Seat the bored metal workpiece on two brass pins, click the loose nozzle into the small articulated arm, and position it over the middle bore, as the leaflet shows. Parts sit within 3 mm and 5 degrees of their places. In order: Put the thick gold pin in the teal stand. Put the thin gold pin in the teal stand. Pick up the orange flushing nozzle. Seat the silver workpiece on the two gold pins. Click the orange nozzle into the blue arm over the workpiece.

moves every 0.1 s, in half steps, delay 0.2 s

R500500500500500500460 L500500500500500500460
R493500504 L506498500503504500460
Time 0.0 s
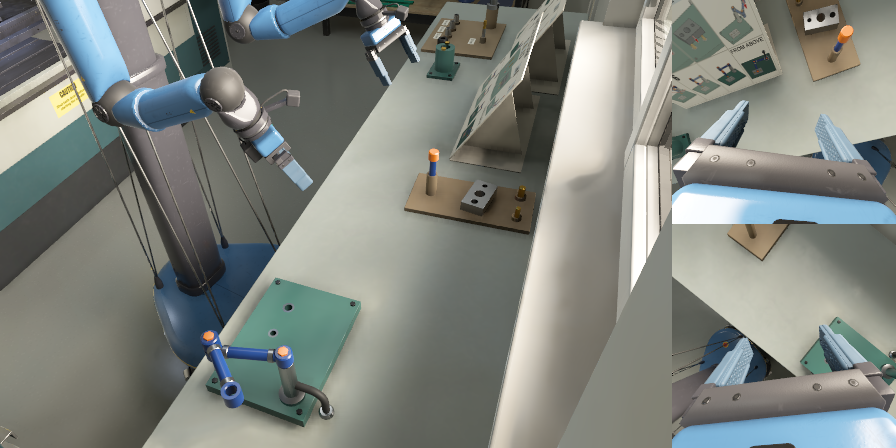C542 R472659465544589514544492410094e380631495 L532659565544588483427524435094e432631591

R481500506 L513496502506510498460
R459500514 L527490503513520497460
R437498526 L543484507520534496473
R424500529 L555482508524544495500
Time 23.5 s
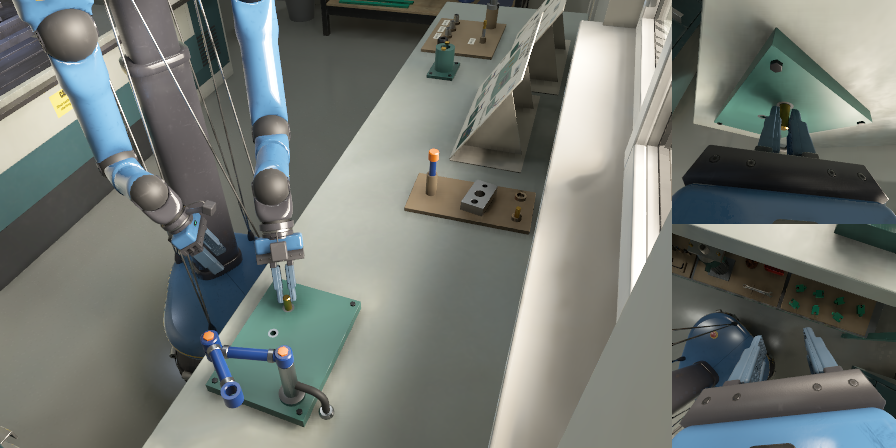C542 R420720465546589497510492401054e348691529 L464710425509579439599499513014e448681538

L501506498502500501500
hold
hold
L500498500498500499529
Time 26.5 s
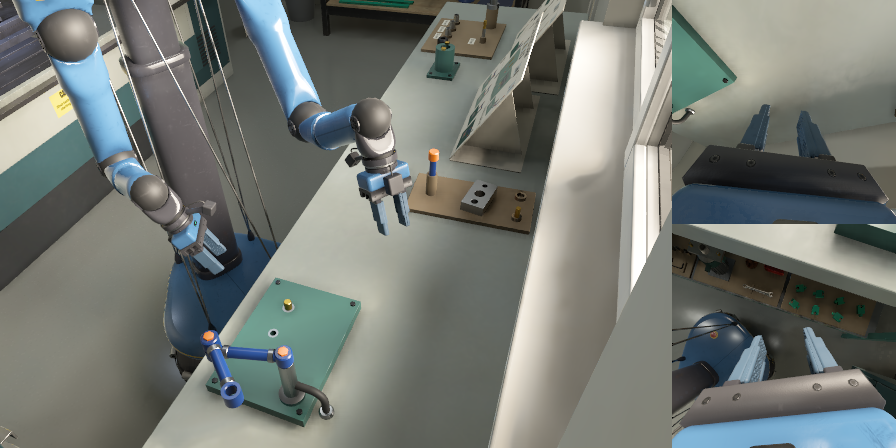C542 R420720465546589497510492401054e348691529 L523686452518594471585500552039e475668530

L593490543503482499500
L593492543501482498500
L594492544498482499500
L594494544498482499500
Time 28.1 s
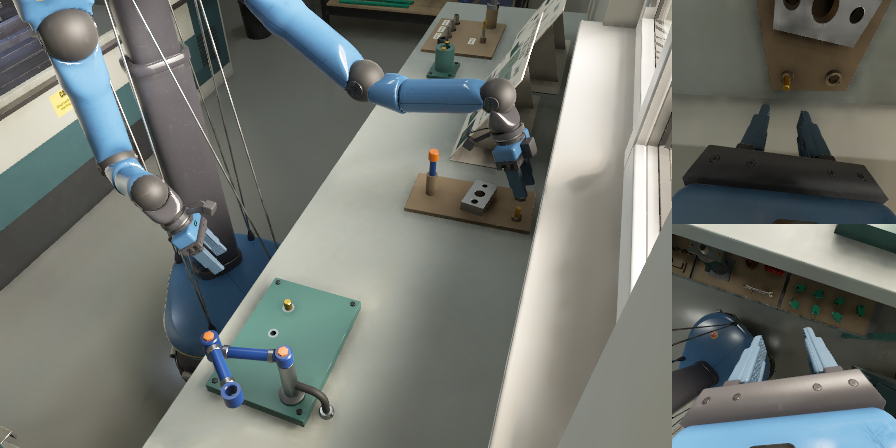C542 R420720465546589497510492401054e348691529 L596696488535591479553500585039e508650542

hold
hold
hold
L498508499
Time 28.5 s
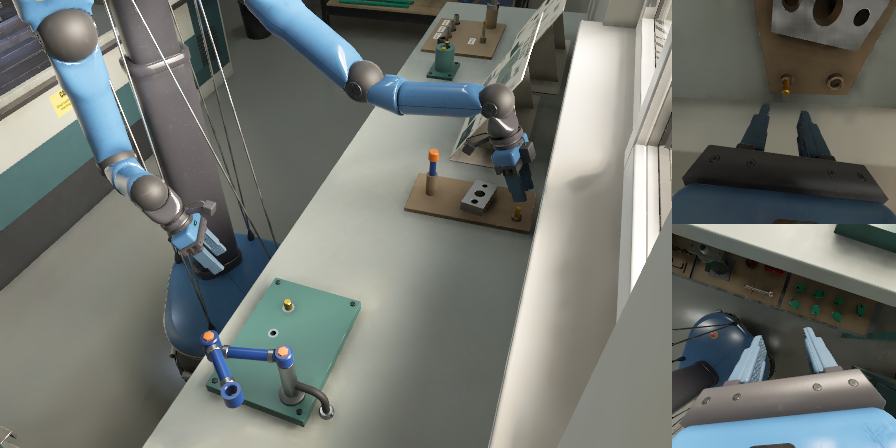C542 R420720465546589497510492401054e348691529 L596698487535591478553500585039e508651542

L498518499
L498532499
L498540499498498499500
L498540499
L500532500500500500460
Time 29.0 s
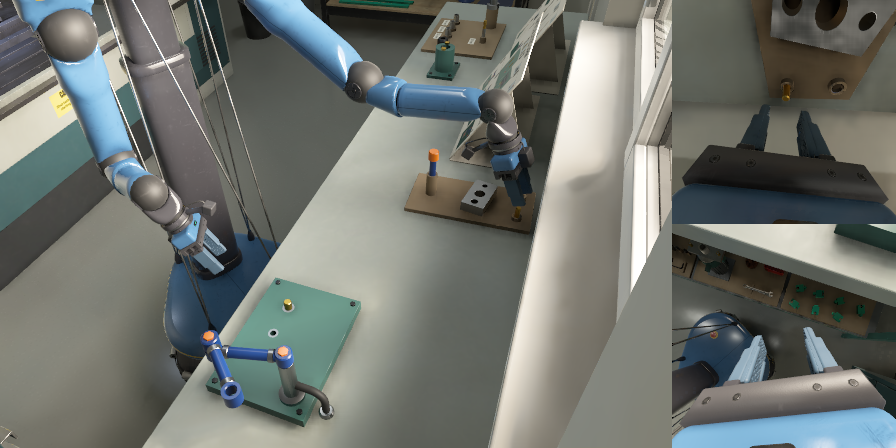C542 R420720465546589497510492401054e348691529 L596702487535591478553500585039e507651542

L500522500
L499516502
hold
L500502500
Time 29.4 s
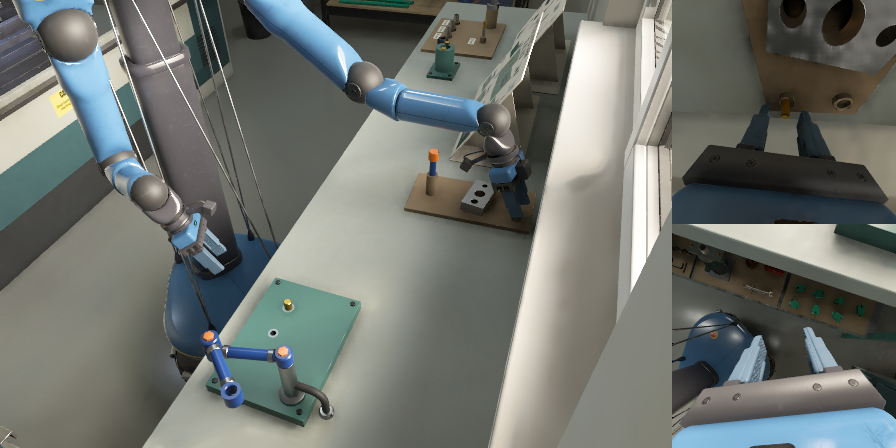C542 R420720465546589497510492401054e348691529 L596709487535591478552500585039e507651542

hold
hold
hold
hold
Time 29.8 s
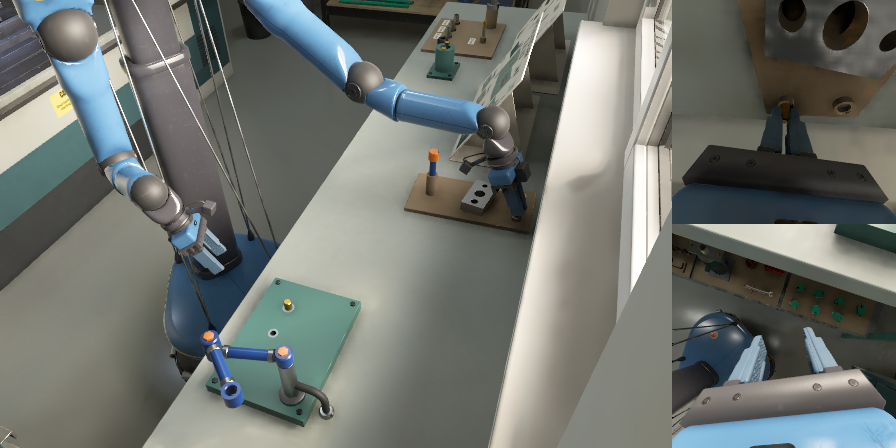C542 R420720465546589497510492401054e348691529 L596711487535591478552500585011e507651542

hold
L500486500
L498472499
L488454493500502500500
L472442485502504501500
L450442471501508503500
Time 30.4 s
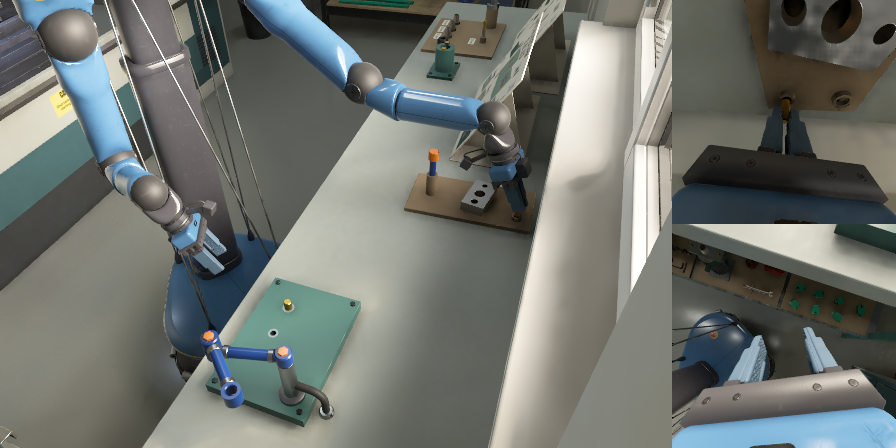C542 R420720465546589497510492401054e348691529 L596706487535591478552500585010e507652542

L429448459501512503500
L417460453503516504500
L412468448503516504500
L410476447501516503500
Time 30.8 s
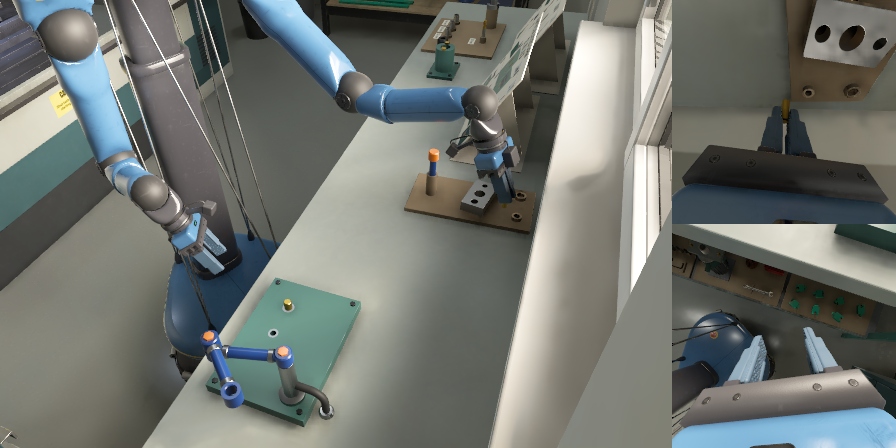C542 R420720465546589497510492401054e348691529 L583694480533592476558500581010e502656540

L409480449501518503500
L409482449502518501500
L408484448502518501500
L409486446501518503500
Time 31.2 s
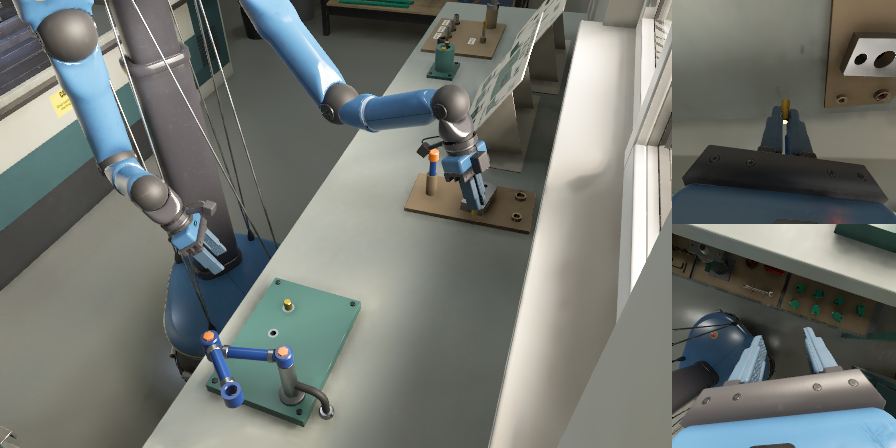C542 R420720465546589498510492401054e348691529 L563689468528592473569500573010e493661536

L409488446501518503500
L408490448502518501500
L408490448502520501500
L409490449500520500500
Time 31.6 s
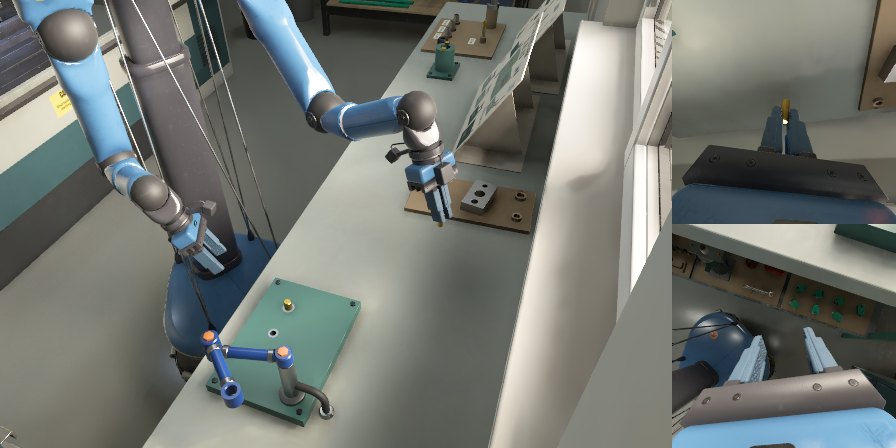C542 R420720465546589497510492401054e348691529 L543686456523593471578500563010e485664531

L410492449499520502500
L408494448499518502500
L408494448500518500500
L410494449500520500500
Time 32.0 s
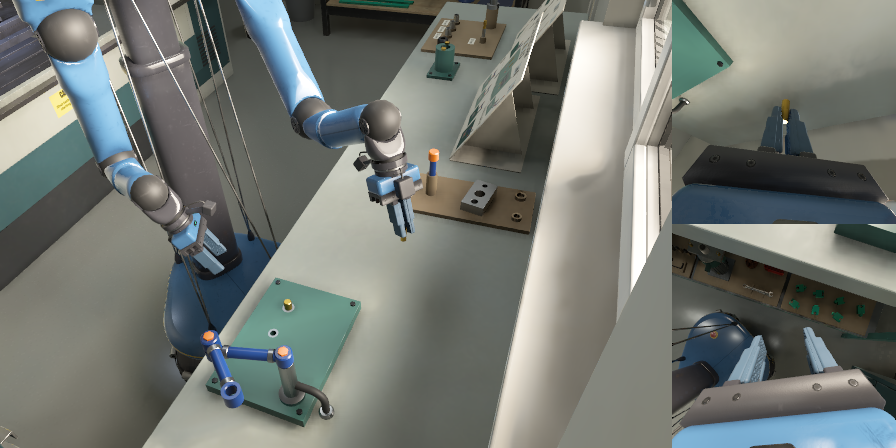C542 R420720465546589497510492401054e348691529 L522684444518593468587500550010e476664526

L409496449498520499500
L408498448497518501500
L407498450497518501500
L409502450498520499500
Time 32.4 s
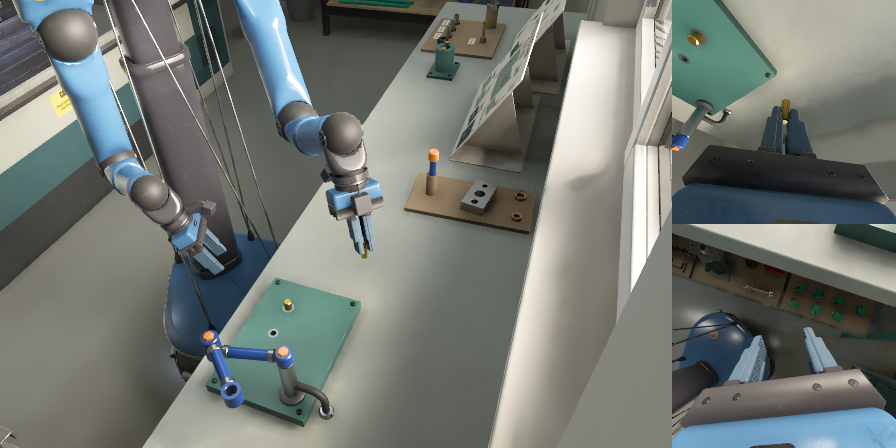C542 R420720465546589497510492401054e348691529 L502684432514593465593500537010e468663521

L409504450498520499500
L409506450497518501500
L408512448496516500500
L409520450496516500500
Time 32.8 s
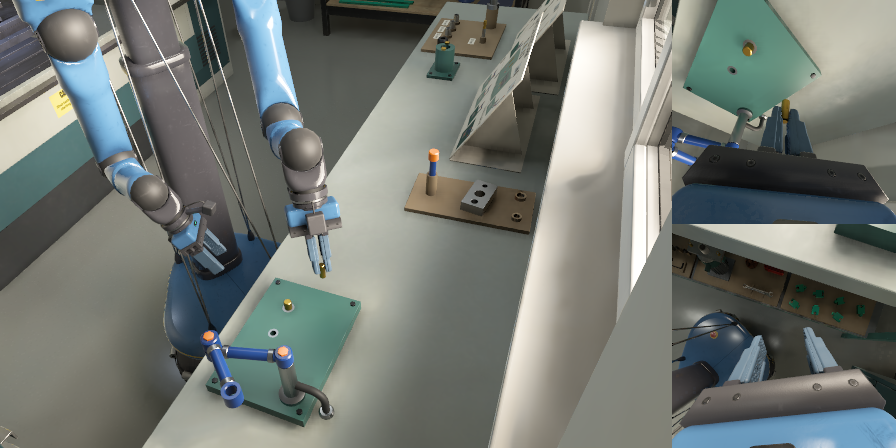C542 R420720465546589497510492401054e348691529 L481684421509592463597500523010e460661515

L416528454497516501500
L435540465497512501500
L454548475496508500500
L477542488
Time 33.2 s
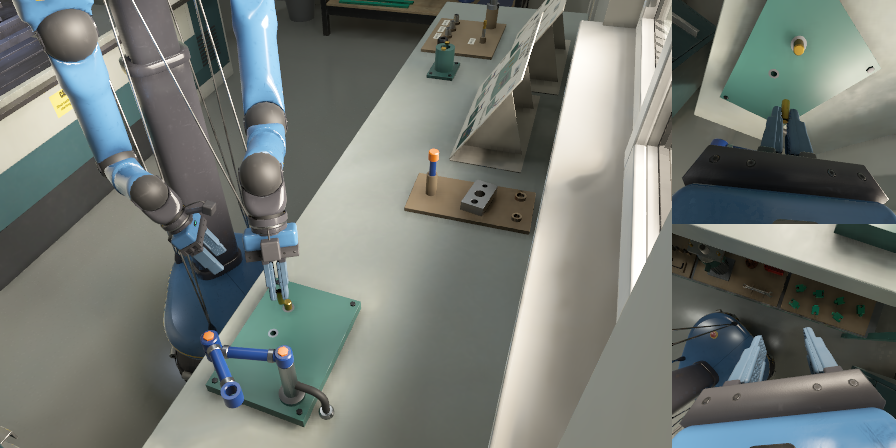C542 R420720465546589497510492401054e348691529 L462690410504592460599500511010e451657511

L495532497500502500500
L502526501
L502522501
L502518501
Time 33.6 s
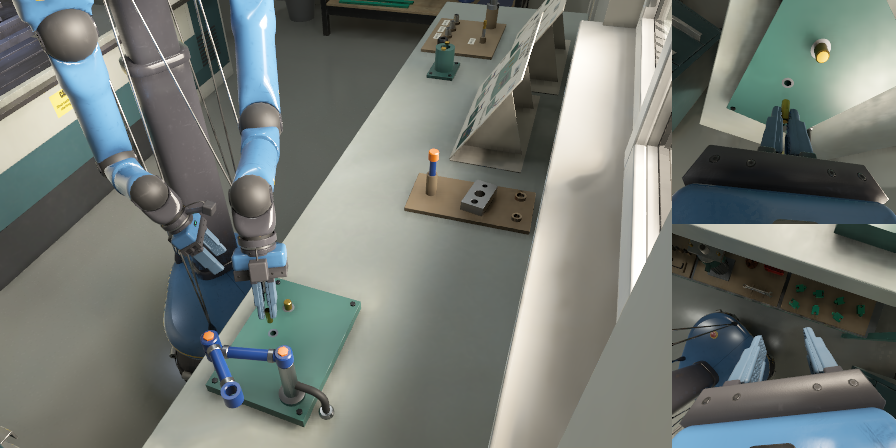C542 R420720465546589497510492401054e348691529 L457699407503591459600500508010e449657510

L500514500
L500508500
L499504502
hold
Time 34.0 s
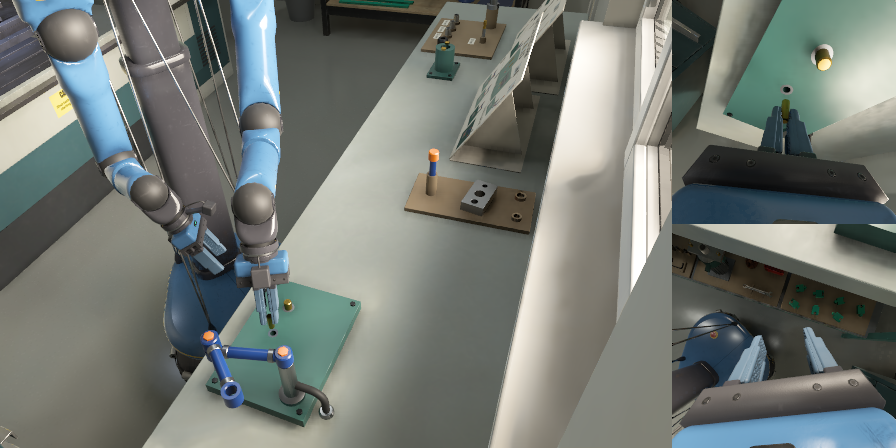C542 R420720465546589497510492401054e348691529 L458703407503591459600500508010e449657511

L500500500
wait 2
L499506502497500501500
L499514502496500500500
L501518503
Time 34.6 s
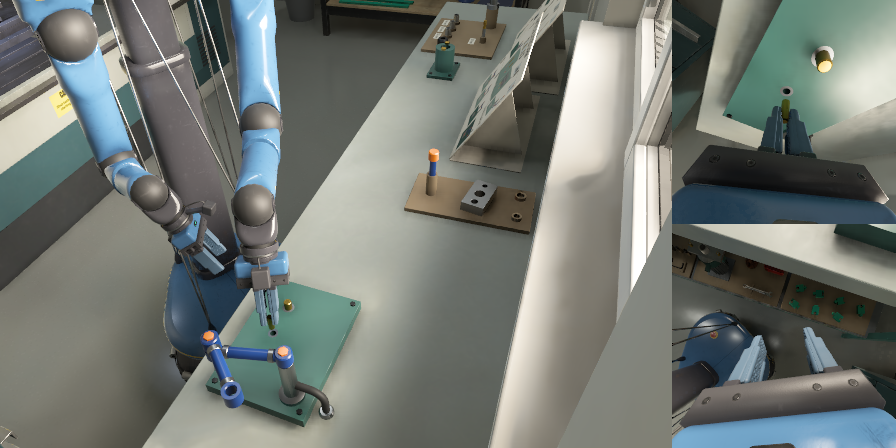C542 R420720465546589498510492401054e348691529 L458703407503591459600500508010e449658511

L499518502
L500516500
L500516500
L500516500
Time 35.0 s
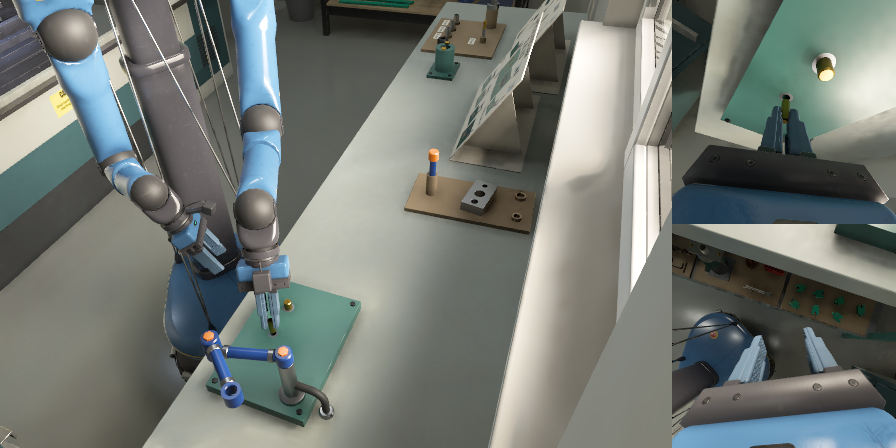C542 R420720465546589497510492401054e348691529 L457707408503590457600500508010e449659512

L500520500
L500522500
L501512498
L500506500
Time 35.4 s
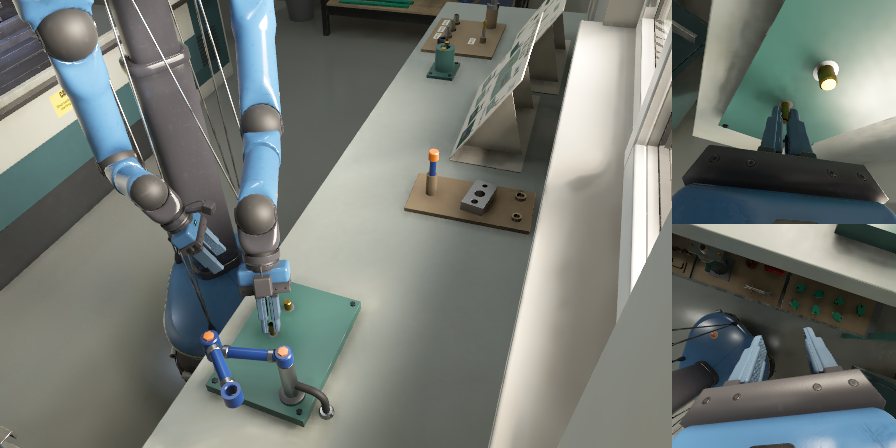C542 R420720465546589497510492401054e348691529 L457711408503590457600500508010e449660512

hold
hold
hold
L500502500500500500529
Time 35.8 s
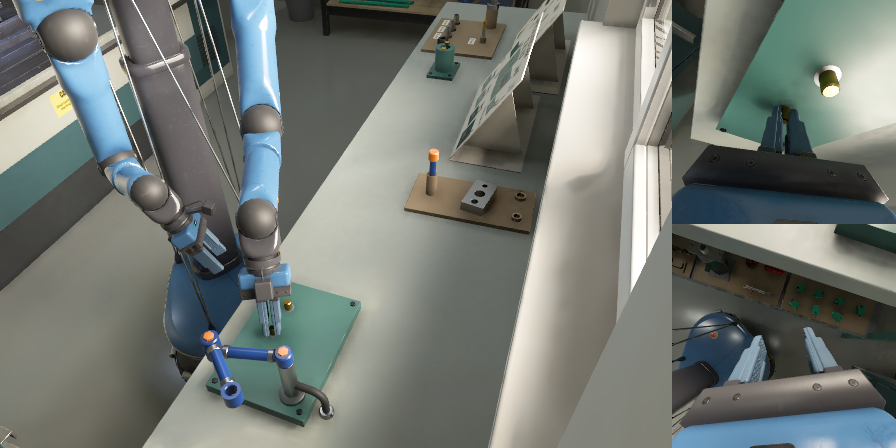C542 R420720465546589497510492401054e348691529 L457712408503590457600500508010e449660512

hold
hold
hold
hold
hold
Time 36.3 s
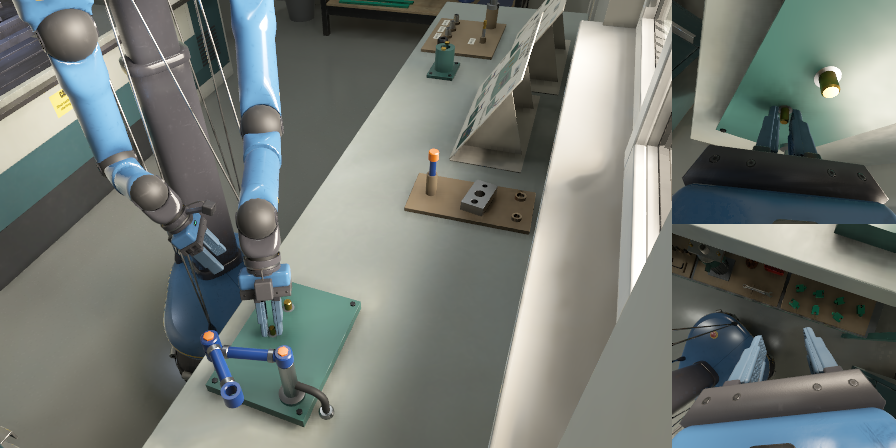C542 R420720465546589497510492401054e348691529 L457713408503590457600500508024e449660513

hold
hold
L500492500
L500482500
L504464509502500501540
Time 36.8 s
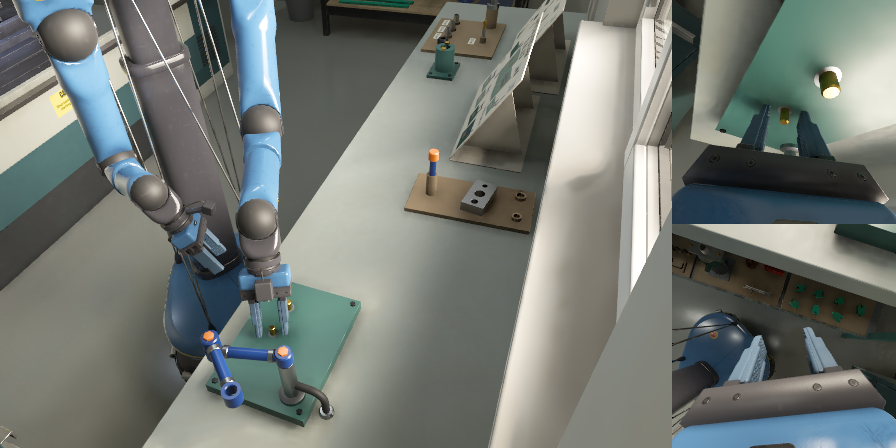C542 R420720465546589497510492401054e348691529 L457713408503590457600500508039e449660513

L510446524504498502540
L521446545504496500540
L533460570504492500540
L542474586506490501533
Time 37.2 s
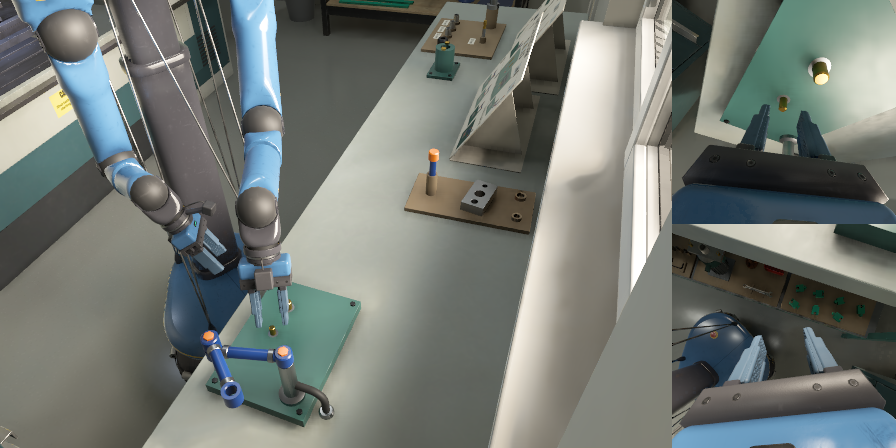C542 R420720465546589498510492401054e348691529 L458705410503591458600501509039e449661514

L545488593506490501500
L544496595506490501500
L545502597507488499500
L545504597507488499500
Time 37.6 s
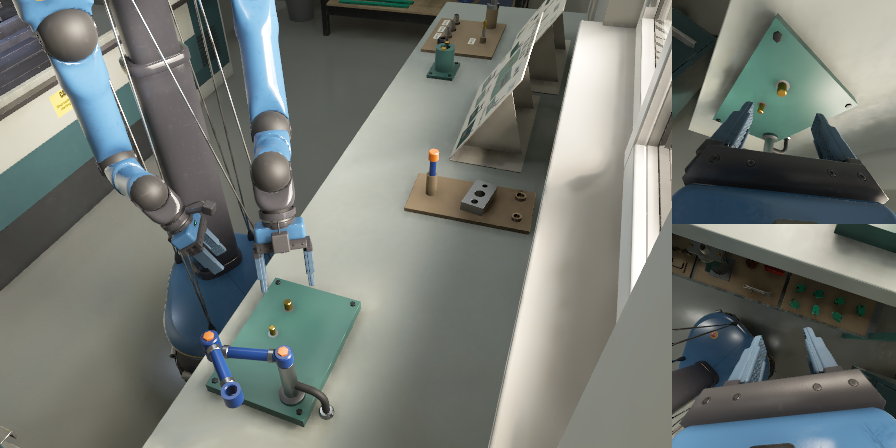C542 R420720465546589498510492401054e348691529 L467698428505592461599501515082e452671525

L543506596506486501500
R506498501499496502500 L544508595505486503500
R514496503497490501500 L546510595506484501500
R530492507493480501500 L546510595504484500500
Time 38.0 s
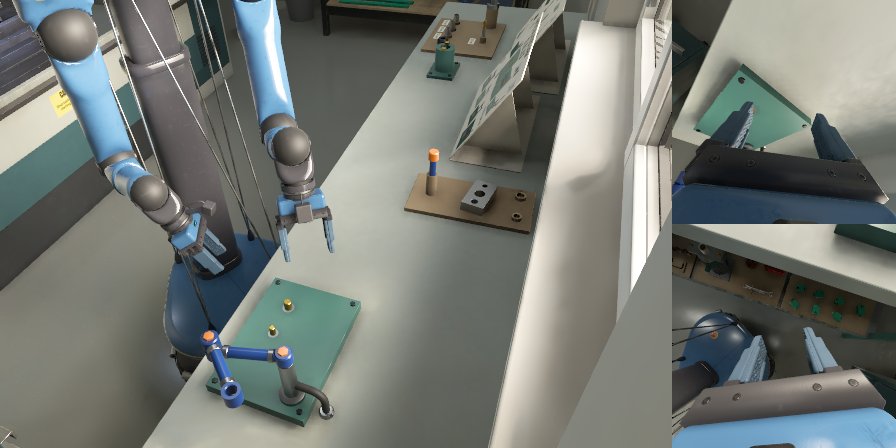C542 R420720465546589498510492401054e348691529 L476698449508594466597500525082e454680538

R551488511487468502500 L544510595504482500500
R568482514484456505500 L543510596504482500500
R577476517484450505500 L546510595502480501500
R581472519482448504500 L546512595502478501500
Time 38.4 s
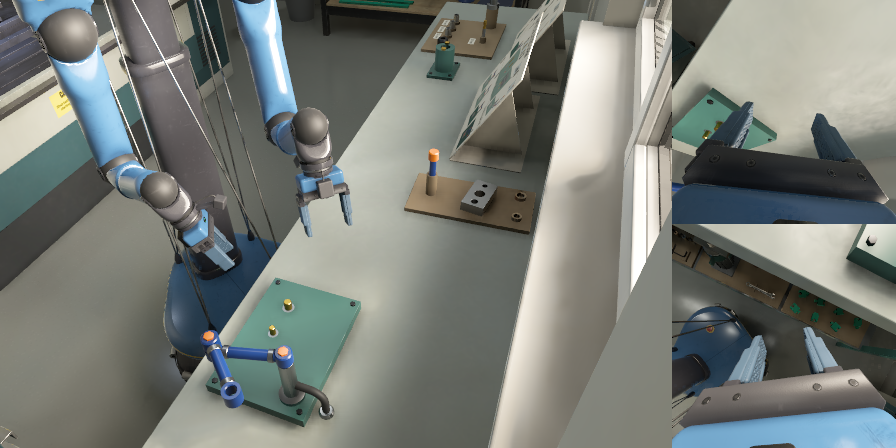C542 R427718467545589500525487404054e351692524 L486700470512595469593500536082e454686552

R583468520480446503500 L544512595502478501500
R584462521480446503500 L543510596503476499500
R583458522481448501500 L543510596501474498500
R582456524481448501500 L543510596501474498500
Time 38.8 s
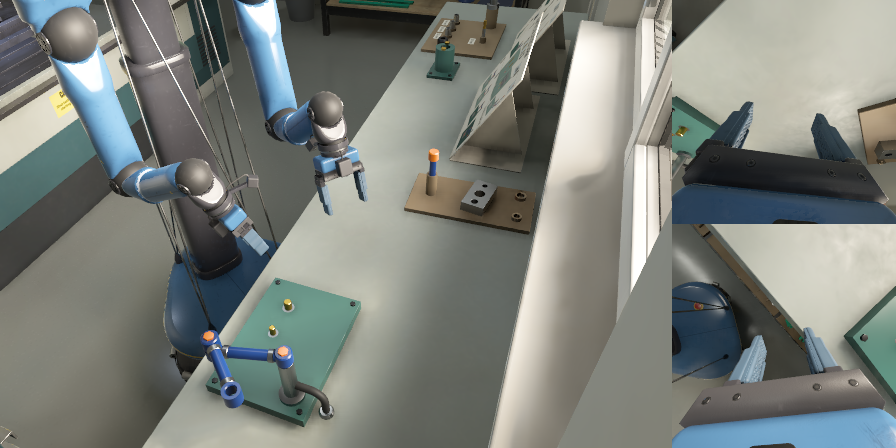C542 R445713471541591504561476425054e363692512 L496702491515595472586501551082e453690565

R581454526479448500500 L543510596501472498500
R581450526479446500500 L543510596500470500500
R581448526480448498500 L543510596498468499500
R582446529479448498500 L543510596499466497500
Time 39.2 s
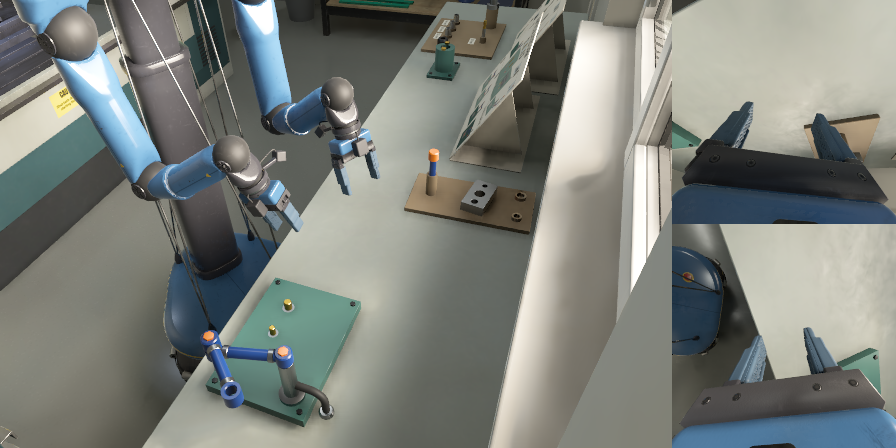C542 R464703476538592505586467460054e380689504 L505704513521595476574500567082e448692576

R581444530479448498500 L543510596502466496500
R580444532479448498500 L541508593502468496500
R582444533479448498500 L537508584499470497500
R584446534478448495500 L527506567501474498500
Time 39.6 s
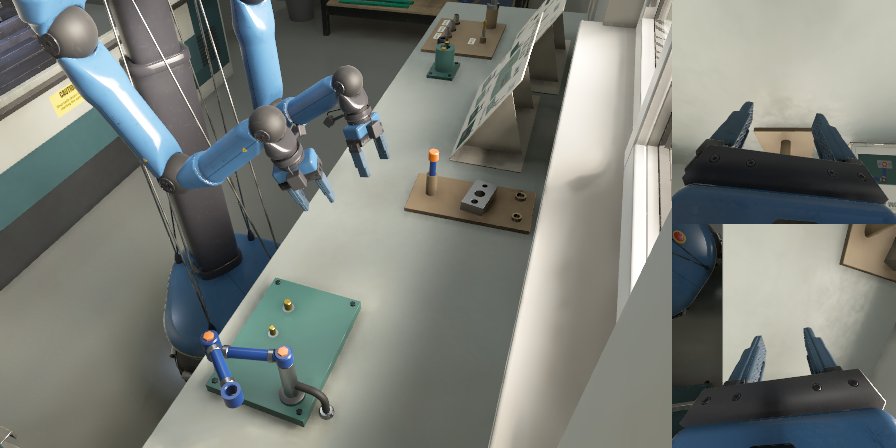C542 R482691483536593505593464503054e398681501 L515707534527594481555501583082e441692583

R583446536478448495500 L517504544501482498500
R582448538476450494500 L510502524
R584450539477450492500
R586454539477450492500 L501500503500498500500
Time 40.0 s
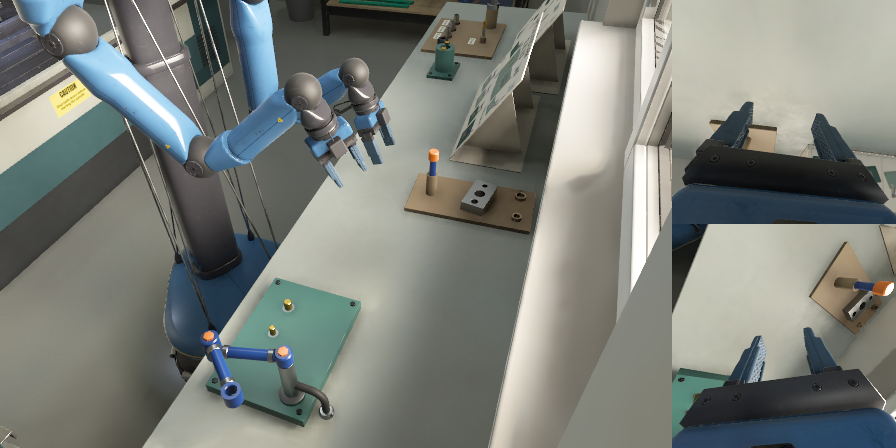C542 R501679491537593504582466546054e415670503 L521708549531594486539501592082e438692584

R586456542477450492500
R589462546475450491500
R591470547475452491500
R591482547475452491500
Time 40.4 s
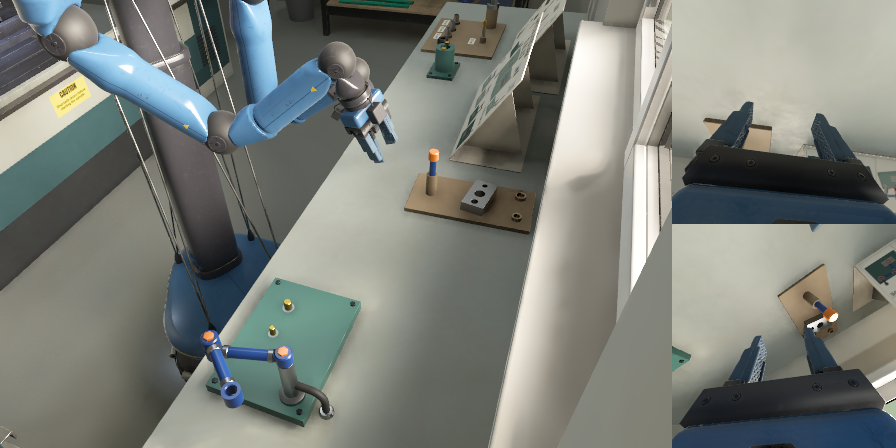C542 R520669500540592503555474579054e429657507 L521708550532594486538501593082e438692584

R590498549473452490500
R577520542475456491500
R555544530480464491500
R532552517485476494500
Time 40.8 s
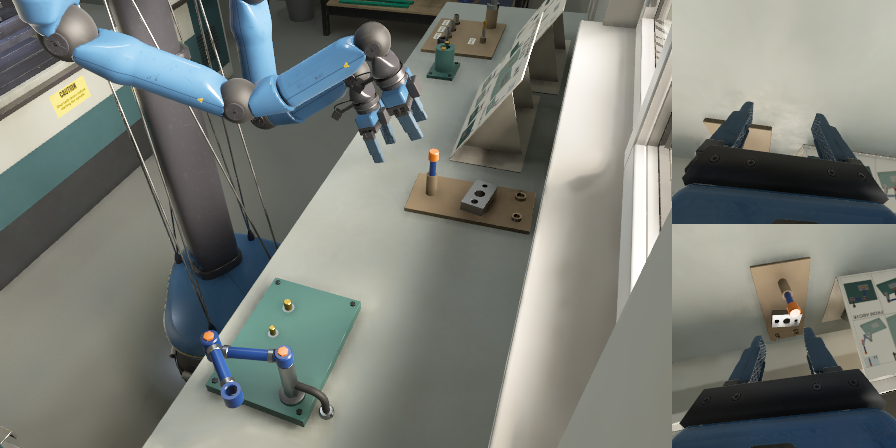C542 R540665511545589501520489597054e439641513 L521708550532594486538501593082e438692584

R512542507493490496500
R503524499
R499512497
R498504499
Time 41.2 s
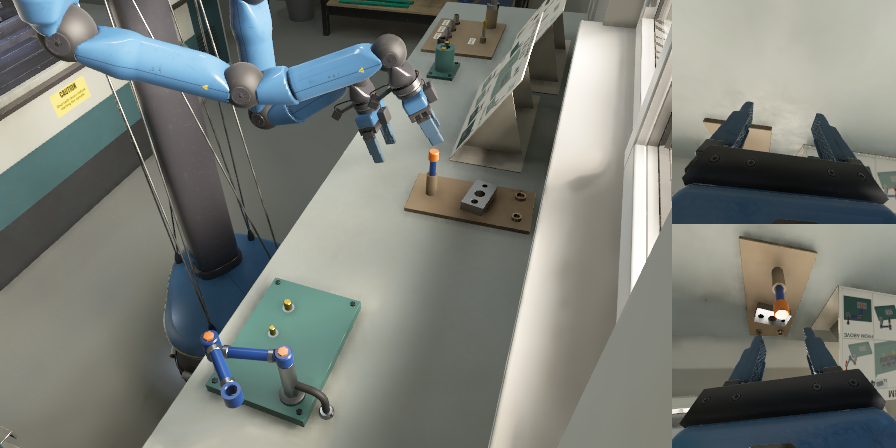C542 R549674516548588500500500600054e442636516 L521708550532594486538501593082e438692584

L500500500
hold
hold
R499508502
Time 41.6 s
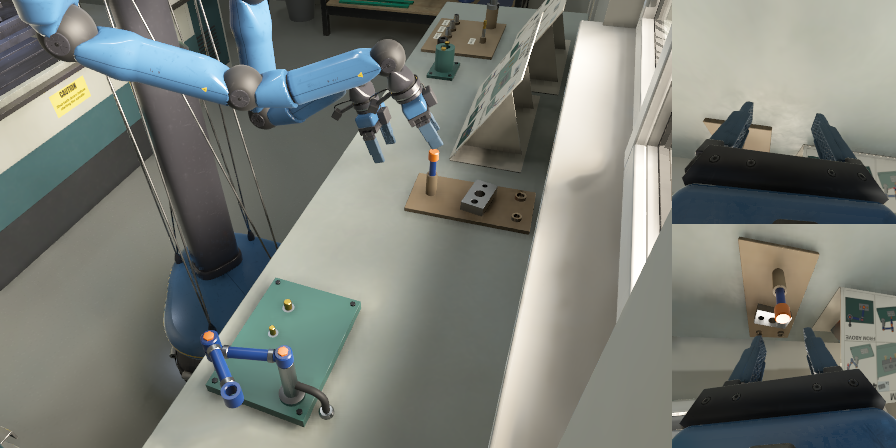C542 R548676515548588500501500600054e441637516 L521708550532594486538501593082e438692584

R499518502
R499532502
R501540503
R501538503
R500530500501498498460
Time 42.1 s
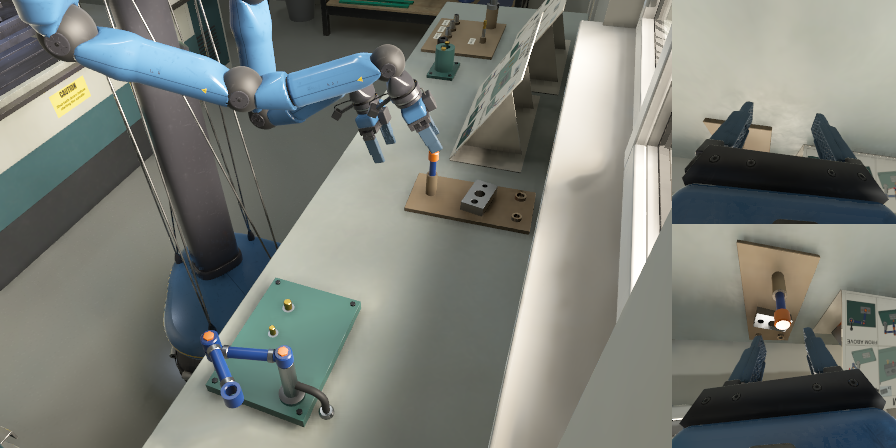C542 R548680516548588500501500600054e441638516 L521708550532594486538501593082e438692584

R500522500501498498460
R498518499500500500460
R500508500500500500460
R500502500500500500467
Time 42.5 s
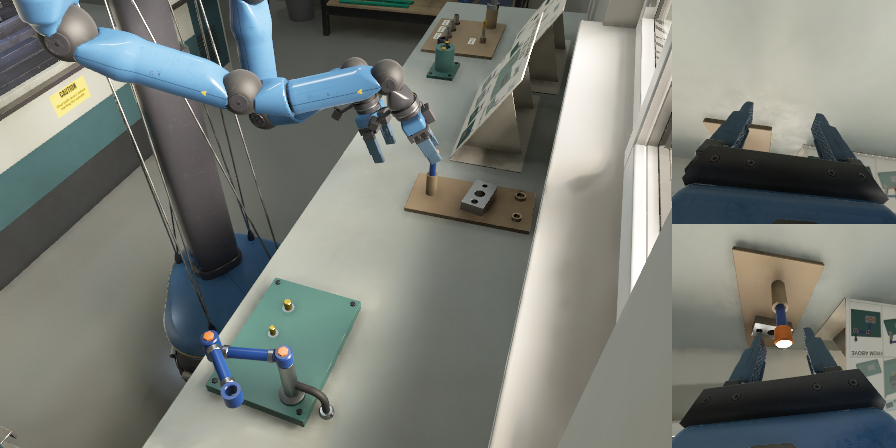C542 R549687516549587500500500600047e440639516 L521708550532594486538501593082e438692584

hold
hold
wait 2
R499486502
R499470502
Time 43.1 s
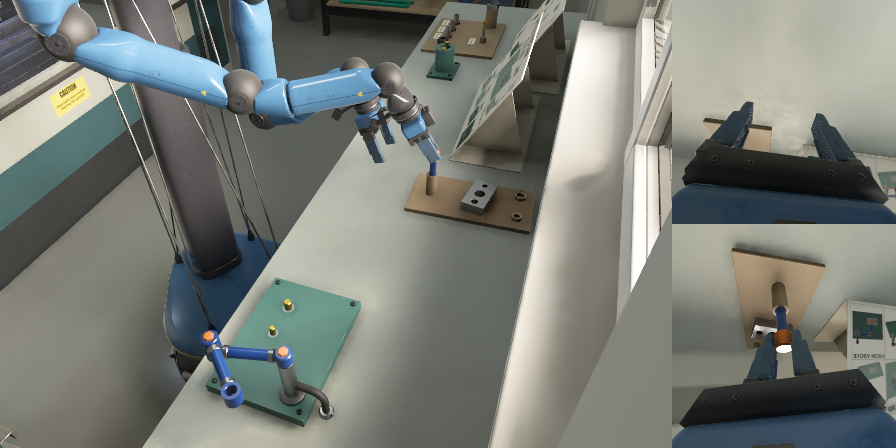C542 R549688516549587500500500600024e440639516 L521708550532594486538501593082e438692584

R500446500
R499426497
R492416489499502502500
R484416475500504504500 L501498498
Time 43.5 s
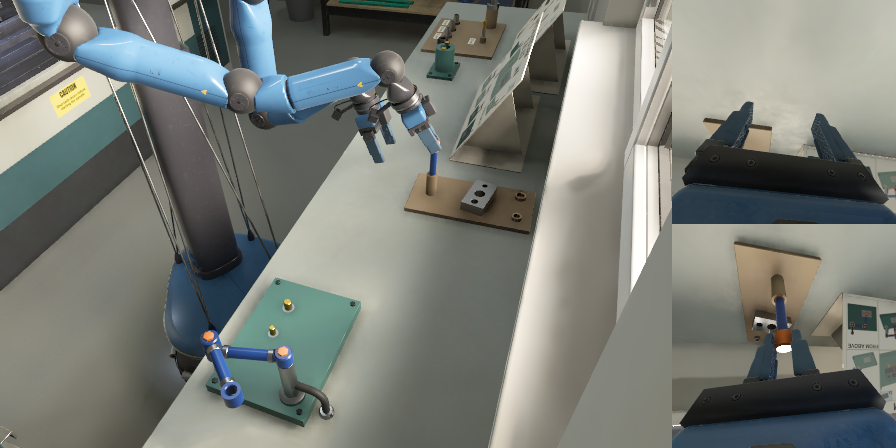C542 R549680516549587500500500600024e440639516 L521708550532594486538501593082e438692584

R471430448501508507500 L508494493499494497500
R458446423501512507500 L522488485497486496500
R451462410501514507500 L541478470495476497500
R448474403500516509500 L559470459491464495500
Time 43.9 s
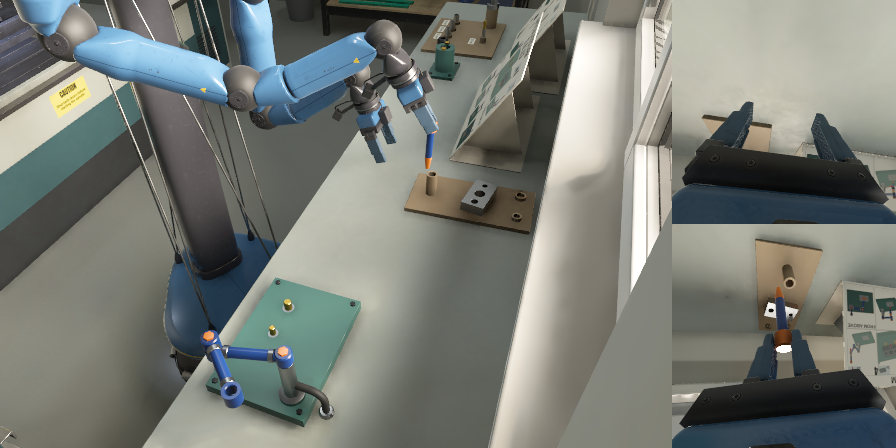C542 R544663508546589498505500600024e441636513 L523707549533593487535501594082e439692584

R448482403501518507500 L571462450489454494500
R448484403501518507500 L578460444487450495500
R445486404501516507500 L577460442488450498500
R445486404502516505500 L575462441488450501500
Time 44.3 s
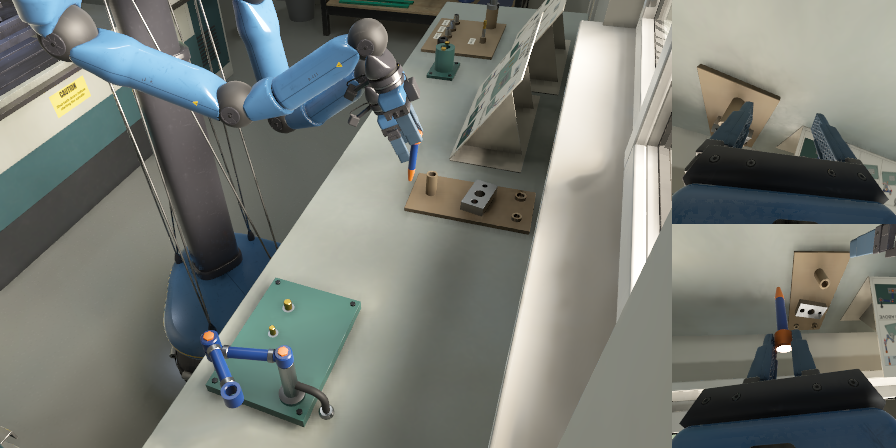C542 R532657487541591493517500599024e439640504 L537700539540591492505507600082e452692577

R446488402500518504500 L575466441489448503500
R444490402500520504500 L575472441492448507500
R444490406501520503500 L573480437497448510500
R446490407501518503500 L570488438501448510500
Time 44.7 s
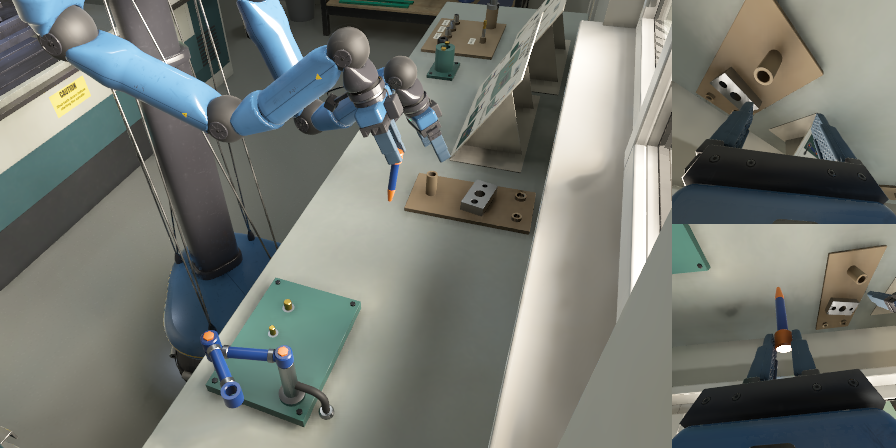C542 R521654465536592488530500596024e435642493 L554693526540592501466514593082e472685563

R449490413499516502500 L564498441504452509500
R453488422500516500500 L558508447506456510500
R454488425500516500500 L547522455508460511500
R452488424498516499500 L532538465510464507500
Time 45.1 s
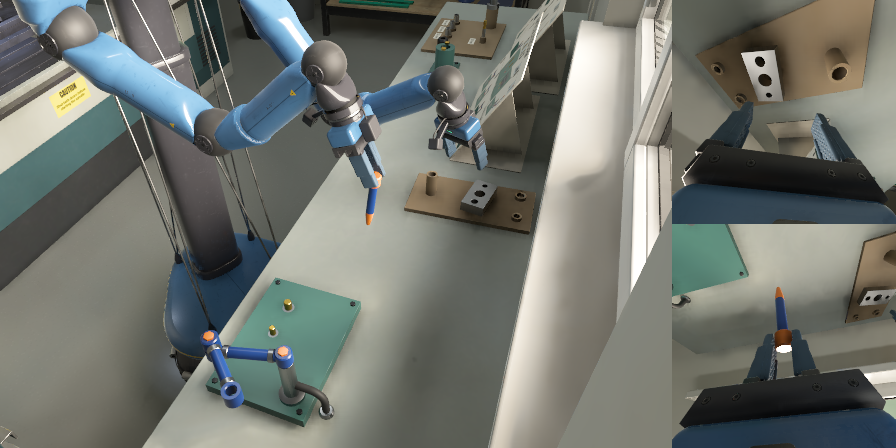C542 R509652445534593484542500591024e431643483 L569691513529594516432508573082e491670547

R451490423498516499500 L521546477509470505500
R447488417498516499500 L510538490504484502500
R443486412497518496500 L501528498500496500500
R439484410496520495500 L499516502
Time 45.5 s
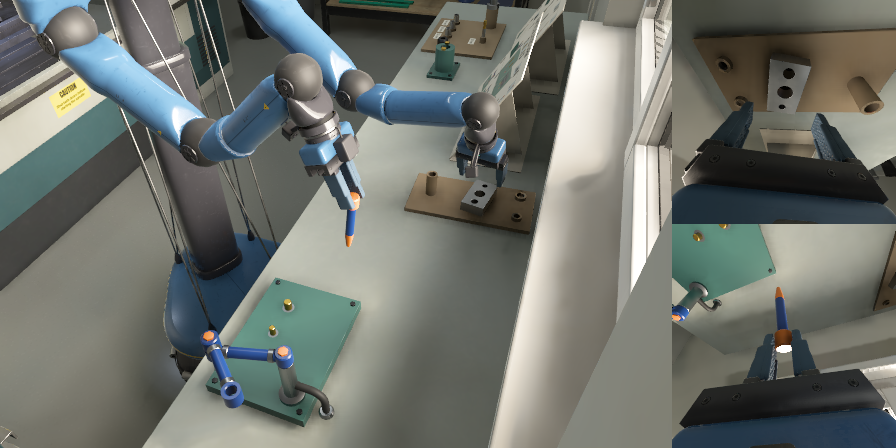C542 R498649428532593480553500585024e426644474 L576699506517594529415499553082e502654537

R439484410496518495500 L499506502
R438484412497518496500
R437484411495518497500 L500502500
R436482413495518497500
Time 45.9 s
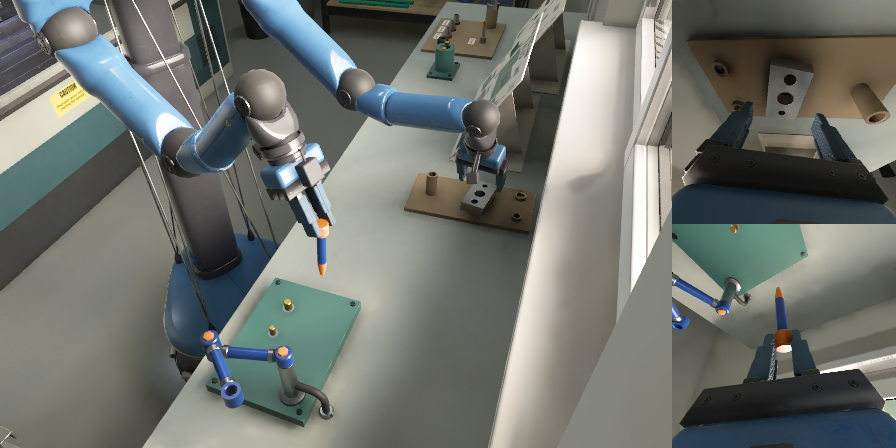C542 R485646407532591473565500576024e420643465 L576702506517594529415499553082e502653537

R436482417496518495500
R437482423494518494500
R445482434495516497500
R460486456496510498500
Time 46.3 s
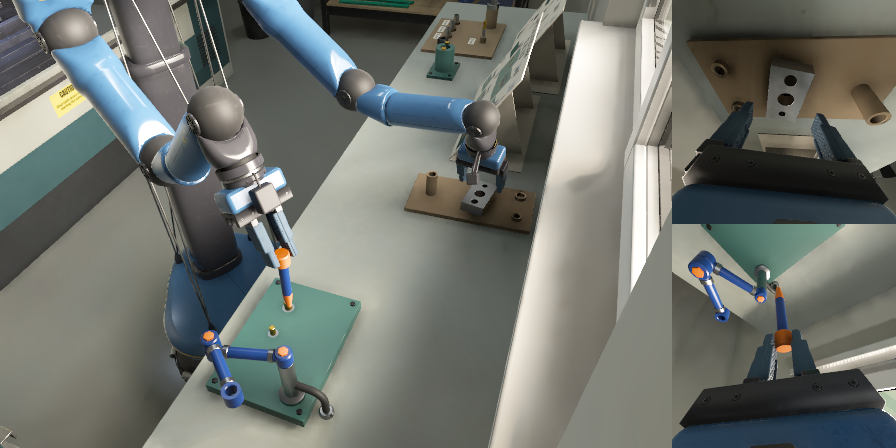C542 R471643388530589466575500566024e413640455 L576702506517594529415499553082e502653537

R475492475496506498500
R489496487
hold
hold
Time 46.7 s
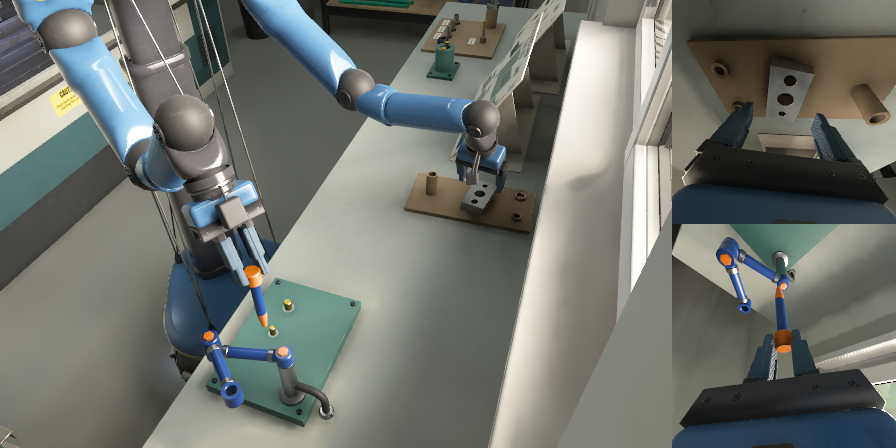C542 R463640379529587461579500561024e408639451 L576702506517594529415499553082e502653537

R501500503
hold
hold
R499498502
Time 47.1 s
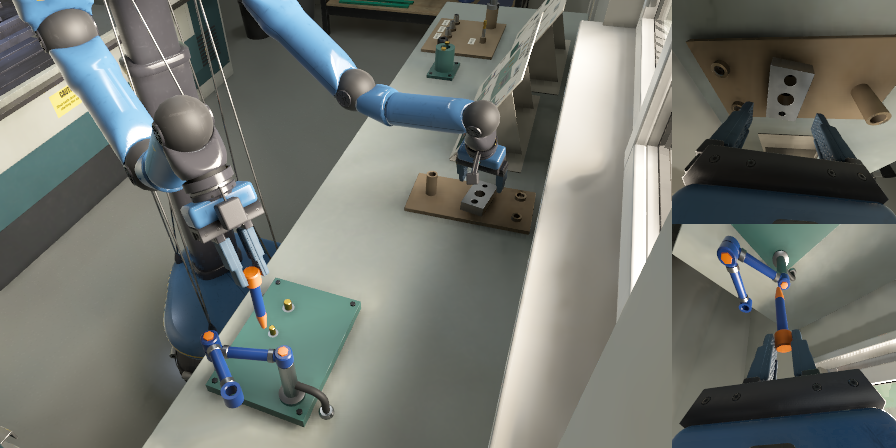C542 R463640379529587461579501561024e408639451 L576702506517594529415499553082e502653537

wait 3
L499508502
L499518502
L499530502
L502538501498500499500
L499538502
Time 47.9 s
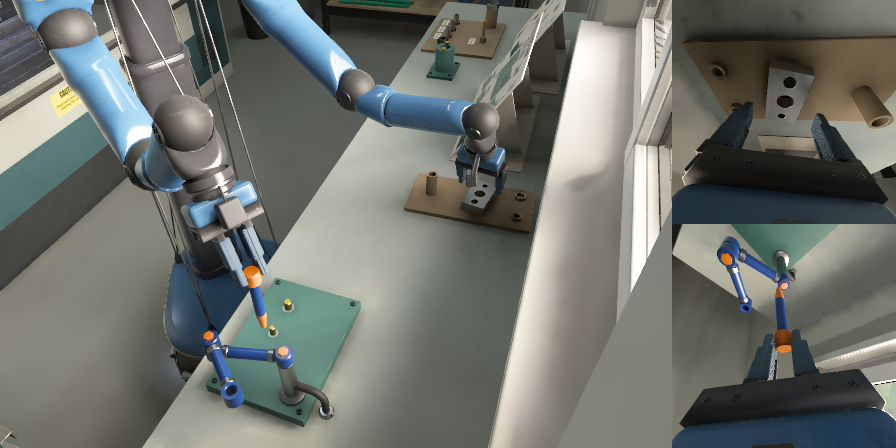C542 R463640379529587461579501561024e408639451 L576704506517594529415499553082e502653537

L499530502498500499460
L500522500500500500460
L500516500500500500460
L500508500
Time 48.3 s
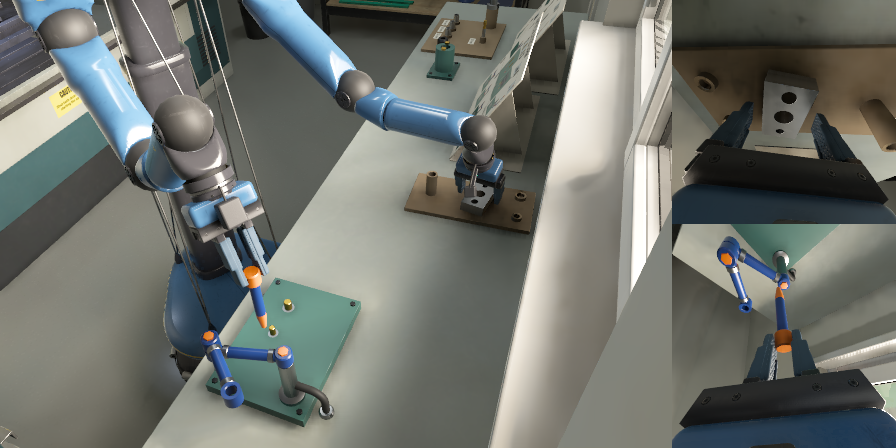C542 R463640379529587461579501561024e408639451 L576712506518594528415500553082e502654538

L497502501500500500460
L500498500500500500460
L500498500500500500490
L500500500500500500490
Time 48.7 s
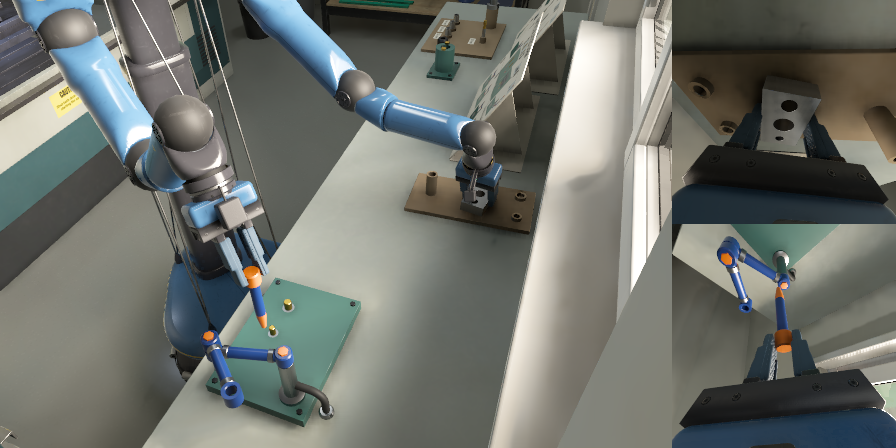C542 R463640379529587461579501561024e408639451 L576715506518594528415500553056e502654537

L500498500500500500490
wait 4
L500486500
L498470499500502500500
L490448490499516497500
